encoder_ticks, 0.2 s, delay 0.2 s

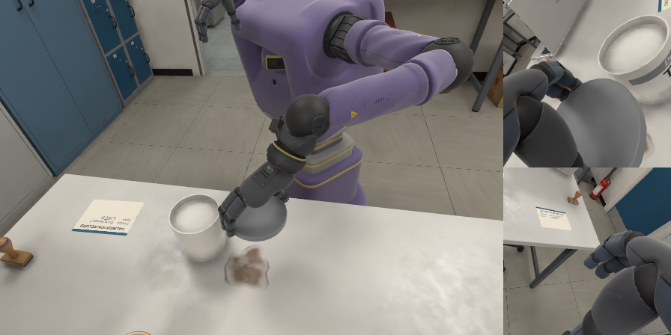R joints 145 1 -83 98 -84 96 -82, 407 73 314, 0 0 -100, 100 0 0, 83, tips 17 -11 104, 26 92 107, 7 92 107. L joints -37 105 50 89 91 -52 14, 590 510 130, 1 1 -100, -100 0 -1, 83, tips 17 20 98, 26 -102 100, 7 -102 100. Torso joints 207. Camera 756 837 568, -34 -67 -66, -85 52 -9
3697,2063,1105,3168,1094,3145,1112,83,17,-11,104,26,92,107,7,92,107,1622,3247,2614,3063,3080,1461,2209,83,17,20,98,26,-102,100,7,-102,100,207

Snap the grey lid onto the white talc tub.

3697,2063,1105,3168,1094,3144,1112,83,17,-11,104,26,92,107,7,92,107,1569,3426,2615,2977,3130,1507,2292,83,17,9,103,26,-90,103,7,-96,102,208
